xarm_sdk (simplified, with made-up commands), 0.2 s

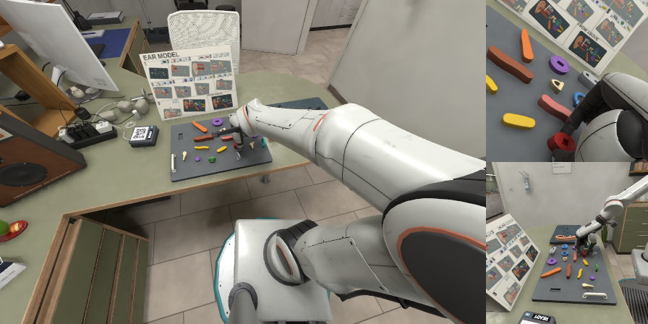R 490 177 41, 0 1 -100, 98 22 0, 7, tips 22 47 176, 22 89 177, 9 62 92, -14 59 82, -31 59 74. Camera 12 157 602, 56 0 -83, 0 -100 0
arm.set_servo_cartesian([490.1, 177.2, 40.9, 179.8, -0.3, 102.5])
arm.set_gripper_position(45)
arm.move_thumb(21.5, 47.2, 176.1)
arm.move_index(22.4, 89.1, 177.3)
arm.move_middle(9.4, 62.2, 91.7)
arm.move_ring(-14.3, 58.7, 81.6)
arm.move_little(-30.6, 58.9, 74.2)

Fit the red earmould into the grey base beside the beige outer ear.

arm.set_servo_cartesian([490.4, 176.8, 51.4, 179.8, -0.3, 102.5])
arm.set_gripper_position(0)
arm.move_thumb(22.5, 59.2, 172.9)
arm.move_index(23.9, 77.4, 174.1)
arm.move_middle(9.3, 63.2, 88.7)
arm.move_ring(-14.3, 60.7, 79.5)
arm.move_little(-30.6, 59.9, 72.2)
